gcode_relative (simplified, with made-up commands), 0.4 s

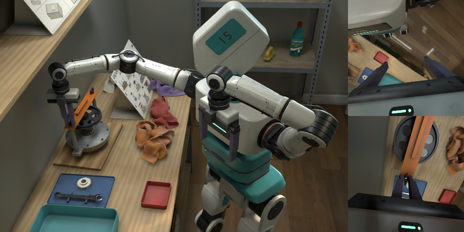R 513 -555 248, 0 0 -100, -76 64 0, 17. L 272 138 447, 0 0 -100, 0 100 0, 128. Base. Camera 951 866 1330, -46 -65 -61, -80 60 -4

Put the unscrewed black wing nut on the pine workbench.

T1 G91 G1 X0.5 Y-0.5 Z3.4 A-0.1 B-0.1 C13.5 S12.2
